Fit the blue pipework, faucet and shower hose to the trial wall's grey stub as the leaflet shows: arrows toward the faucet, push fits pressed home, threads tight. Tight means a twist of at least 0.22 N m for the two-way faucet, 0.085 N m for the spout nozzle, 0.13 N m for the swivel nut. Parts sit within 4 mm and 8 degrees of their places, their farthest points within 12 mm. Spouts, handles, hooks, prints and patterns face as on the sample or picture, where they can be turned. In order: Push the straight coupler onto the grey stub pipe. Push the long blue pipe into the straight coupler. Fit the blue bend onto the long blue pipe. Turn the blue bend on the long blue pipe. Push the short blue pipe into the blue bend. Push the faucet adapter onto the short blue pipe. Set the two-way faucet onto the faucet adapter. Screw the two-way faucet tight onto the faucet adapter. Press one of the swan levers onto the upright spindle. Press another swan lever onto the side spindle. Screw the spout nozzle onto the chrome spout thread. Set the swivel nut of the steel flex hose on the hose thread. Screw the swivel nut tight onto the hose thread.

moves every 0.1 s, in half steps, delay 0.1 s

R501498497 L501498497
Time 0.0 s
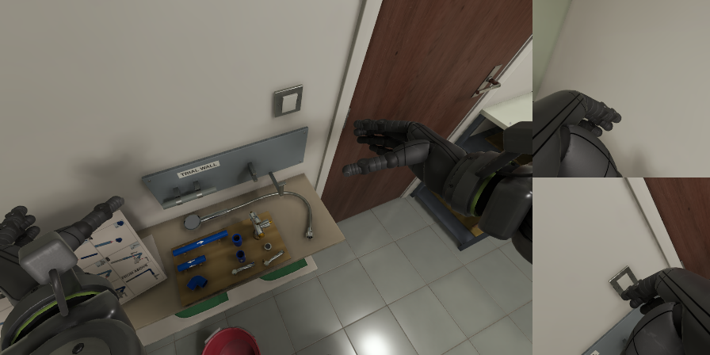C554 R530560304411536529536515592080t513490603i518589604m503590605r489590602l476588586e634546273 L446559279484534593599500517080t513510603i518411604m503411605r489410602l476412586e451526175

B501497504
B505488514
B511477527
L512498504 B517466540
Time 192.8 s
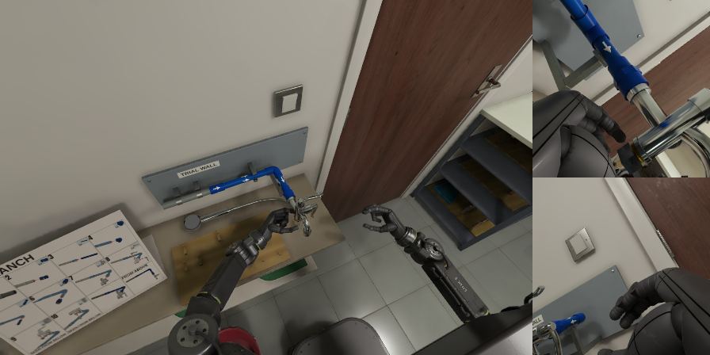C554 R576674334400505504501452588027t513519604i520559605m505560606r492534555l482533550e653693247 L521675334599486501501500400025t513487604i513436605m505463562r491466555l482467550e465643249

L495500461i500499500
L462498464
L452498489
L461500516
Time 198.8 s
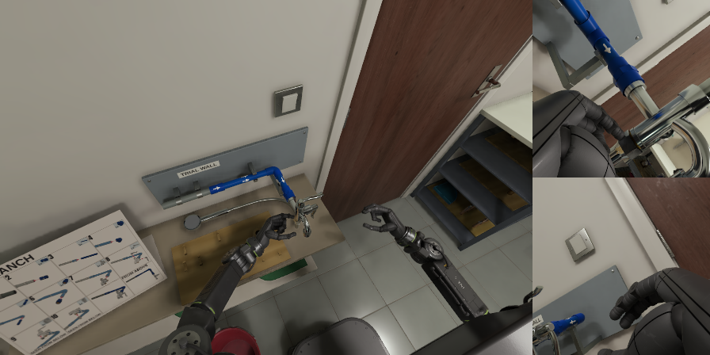C554 R575674334400505504501452588027t513519604i520559605m505560606r492534555l482533550e653693247 L517675328599486502502500400027t513487604i512431605m505463562r491466555l482467550e463642243

Li501513499
Li501513498
Li501514498
hold
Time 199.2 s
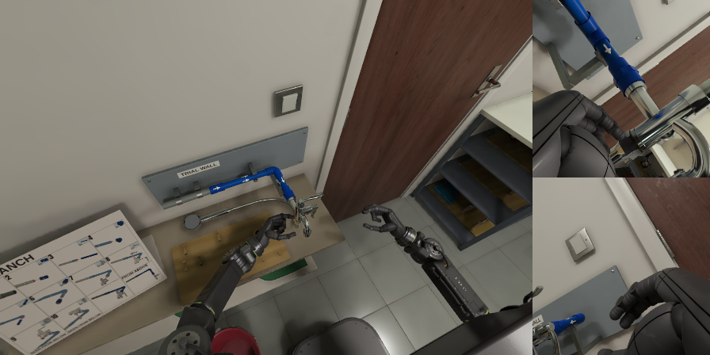C554 R576674334400505504501452588027t513519604i520559605m505560606r492534555l482533550e653693247 L517675328599486503503500400027t513487604i512433605m505464562r491466555l482467550e463642243

L504498500
L495498515
L503498529i501510499
L530498537i500502500
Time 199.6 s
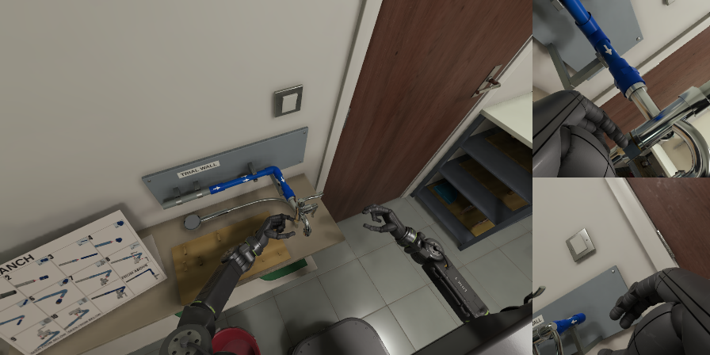C554 R576674334400505504501452588027t513519604i520559605m505560606r492534555l482533550e653693247 L516674329599486502502500400021t513487604i513444604m505464562r491466555l482467550e463642244

L550498527i499492501
L551498497i499488502
L527496472i499489501
L484498461
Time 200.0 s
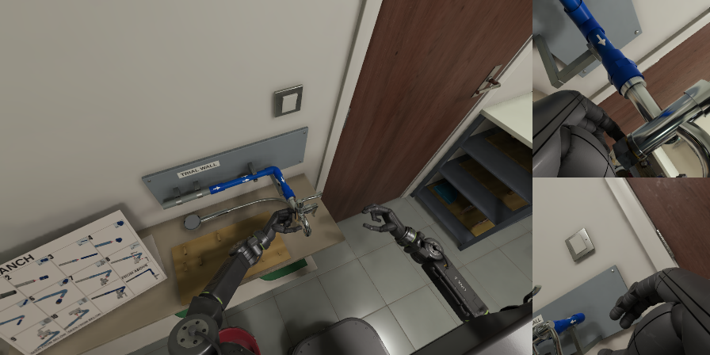C554 R576674334400505504501452588027t513519604i520559605m505560606r492534555l482533550e653693247 L523674333599486502502500400024t513487604i513437605m505464562r491466555l482467550e465643248

L457500472i500498500
L452500500i500504500
L475500523i501508500
L520498535i501507500
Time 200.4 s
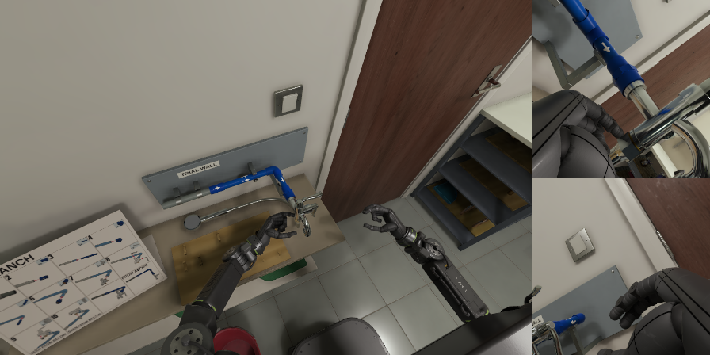C554 R576674334400505504501452588027t513519604i520559605m505560606r492534555l482533550e653693247 L517675330599486502502500400027t513487604i512431605m505464562r491466555l482467550e463642244

L551498525i500502500
L550498495
L520498470
L480498461i500499500
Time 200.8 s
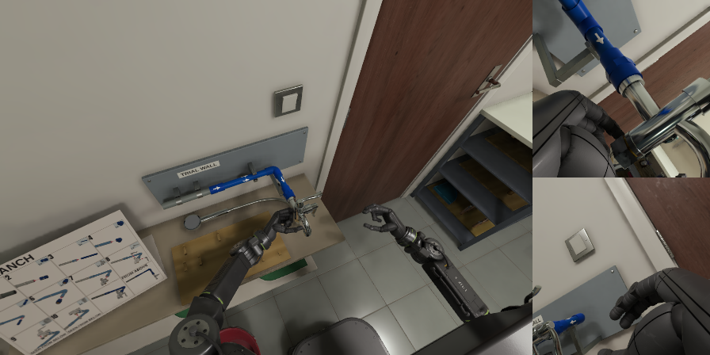C554 R576674334400505504501452588027t513519604i520559605m505560606r492534555l482533550e653693247 L523674332599486502502500400025t513487604i513435605m505464562r491466555l482467550e465644248

L455498473e487482484
L452500500i500504500e498486505
L475500523i501508500e509496522
L522498534i501507500
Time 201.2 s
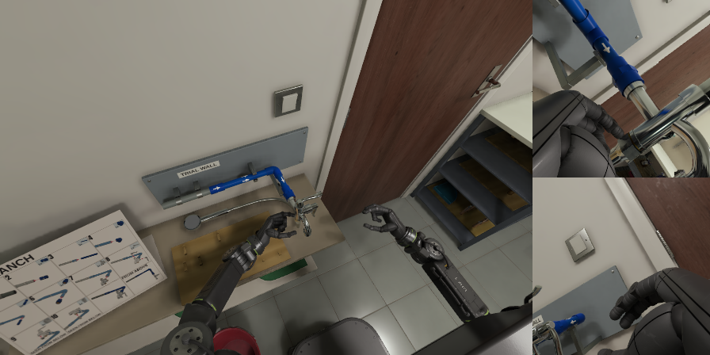C554 R576674334400505504501452588027t513519604i520559605m505560606r492534555l482533550e653693247 L517674330599486502502500400027t513487604i512432605m505464562r491466555l482467550e463641245

L551498525i500502500
L548498496i499500500
L520498470
L480498461i500499500
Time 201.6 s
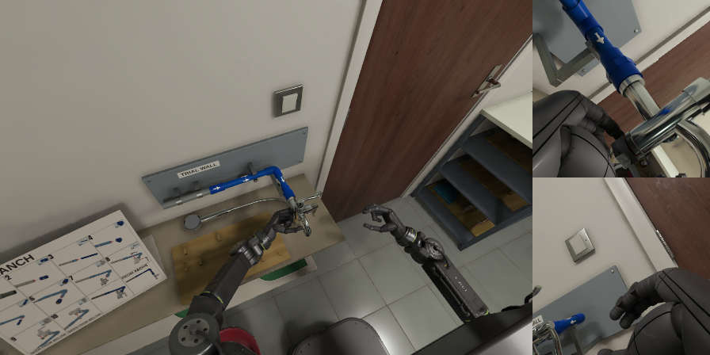C554 R576674334400505504501452588027t513519604i520559605m505560606r492534555l482533550e653693247 L523674332599486502502500400025t513487604i513435605m505464562r491466555l482467550e465643249

L457498472
L452498500
L475498523i501508500
L520498535i501507500
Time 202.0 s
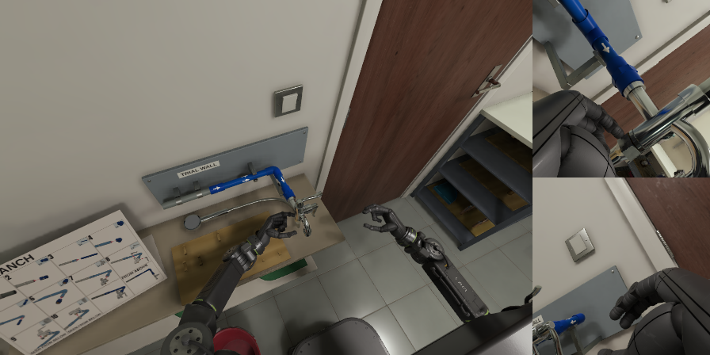C554 R576674334400505504501452588027t513519604i520559605m505560606r492534555l482533550e653693247 L517674330599486502502500400027t513487604i513432605m505463562r491466555l482467550e463642245

L551500525i500502500
L550500495i499500500
L520498470
L480496461i500499500
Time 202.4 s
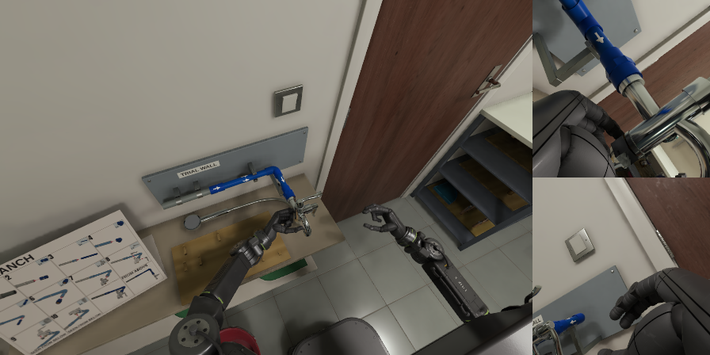C554 R576674334400505504501452588027t513519604i520559605m505560606r492534555l482533550e653693247 L523674332599486502502500400025t513487604i513435605m505464562r491466555l482467550e465643248

L455498473
L452498500
L475500523i501509500
L520498533i501507499
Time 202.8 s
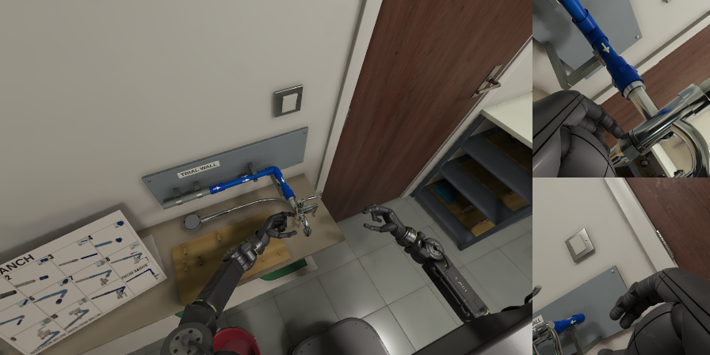C554 R576674334400505504501452588027t513519604i520559605m505560606r492534555l482533550e653693247 L517674330599486502502500400027t513487604i513432605m505463562r491466555l482467550e463642244

L549498526i500502500
L548498496i500499500
L521498472
L480498461
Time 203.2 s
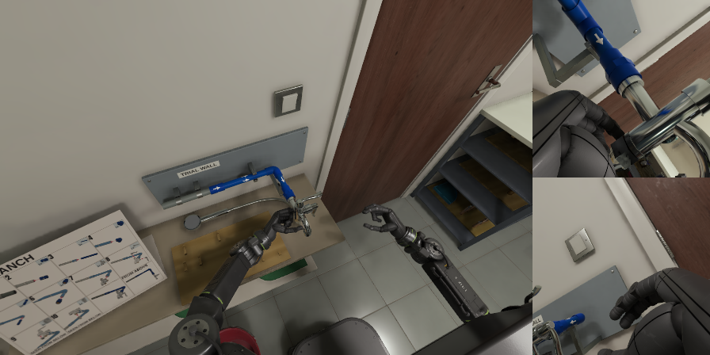C554 R576674334400505504501452588027t513519604i520559605m505560606r492534555l482533550e653693247 L523674332599486502502500400025t513487604i513435605m505464562r491466555l482467550e465643248

L457498472
L454500499i500504500
L475500523i500508500
L520498533i500507500
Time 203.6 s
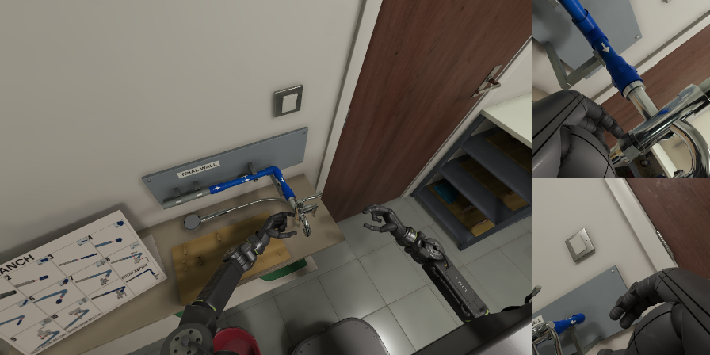C554 R576674334400505504501452588027t513519604i520559605m505560606r492534555l482533550e653693247 L517674330599486502502500400027t513487604i513432605m505463562r491466555l482467550e463642244

L549498526i500502500
L550498495i500499500
L520498470i500499500
L480498461
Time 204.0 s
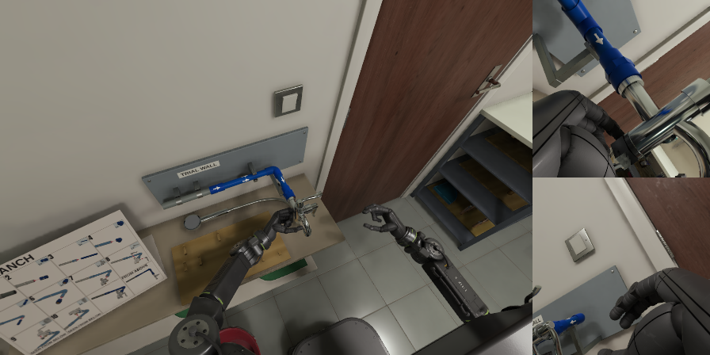C554 R576674334400505504501452588027t513519604i520559605m505560606r492534555l482533550e653693247 L523674332599486502502500400026t513487604i513435605m505463562r491466555l482467550e465643248

L455498473
L452500500
L475500523i500509500
L520498535i500508499
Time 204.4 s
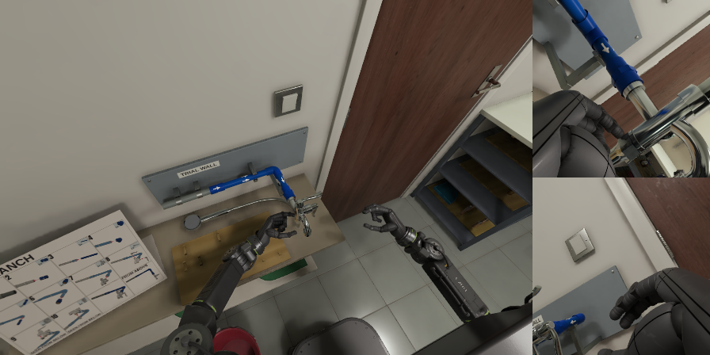C554 R576674334400505504501452588027t513519604i520559605m505560606r492534555l482533550e653693247 L517674330599486502502500400027t513487604i513432605m505463562r491466555l482467550e463642244

L551498525i500502500
L550498495i500499500
L520498470e491494482
L480498461
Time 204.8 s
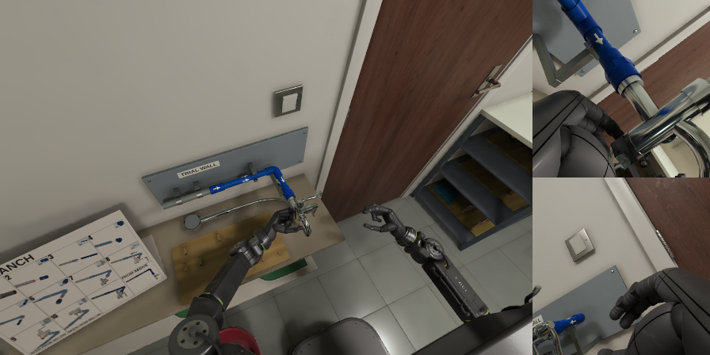C554 R576674334400505504501452588027t513519604i520559605m505560606r492534555l482533550e653693247 L523674332599486502502500400025t513487604i513435605m505464562r491466555l482467550e465643248

L455498473
L452500500
L472500522i501508500
L517500532i501508500
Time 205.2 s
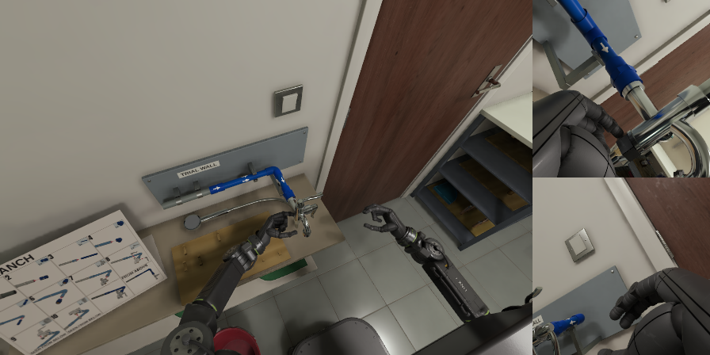C554 R576674334400505504501452588027t513519604i520559605m505560606r492534555l482533550e653693247 L517674330599486502502500400027t513487604i512431605m505464562r491466555l482467550e463641245

L549498526i500502500
L551498497
L521498472i500499500
L480498461i500499500
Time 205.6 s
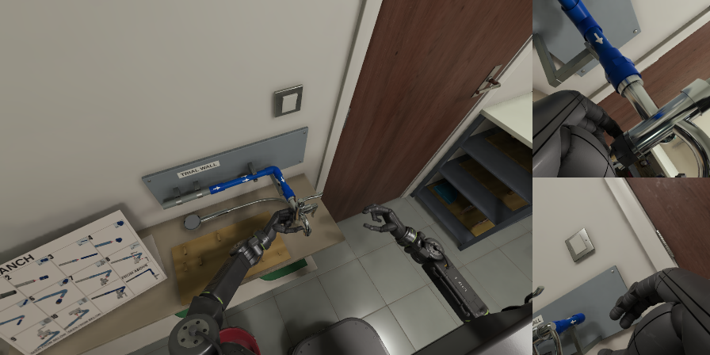C554 R576674334400505504501452588027t513519604i520559605m505560606r492534555l482533550e653693247 L523674332599486502502500400025t513487604i513435605m505464562r491466555l482467550e465643248

L455498473
L452498500
L462498517i500508500
L481498516i500508499
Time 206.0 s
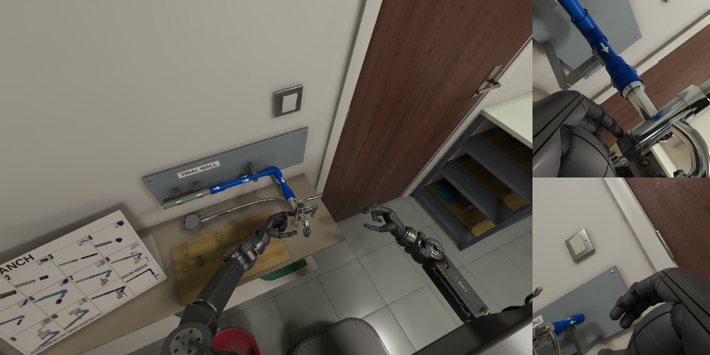C554 R576674334400505504501452588027t513519604i520559605m505560606r492534555l482533550e653693247 L517674330599486502502500400027t513487604i513431605m505463562r491466555l482467550e463642244

Li500502500
hold
Li500499500
hold
L503500501500502500500t500496500i500503500
L508500503500506500500t500492499i500508499
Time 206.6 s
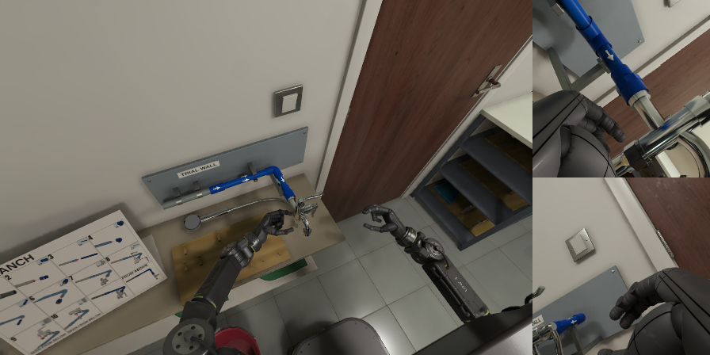C554 R576674334400505504501452588027t513519604i520559605m505560606r492534555l482533550e653693247 L515674331599486502502500400025t513487604i513435605m505464562r491466555l482467550e464642246

L516500509500512500500t500499500i500501500
L527498513500520500500t500493499i500506499e520490550
L532498515500524500500t501483496i502516496m501500498r500500498l501500498e526486561
L529498514500522500500t500498500i500502500m501500500r500500501l501500500
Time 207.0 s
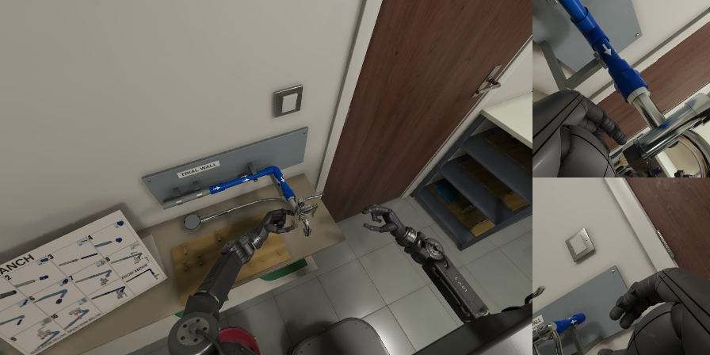C554 R576674334400505504501452588027t513519604i520559605m505560606r492534555l482533550e653693247 L517674332599486495495500400019t513483604i513439605m505464562r491466555l482467550e466641251

L523498508500516500500t500500501i500495501m500500501r500500501
L520496501t500498500i500501501m500500501r500500501
L514496497501504502500i500505499m500500499r500499499l500500499
Lt500493499i500508499m500500498r500500498l500500498
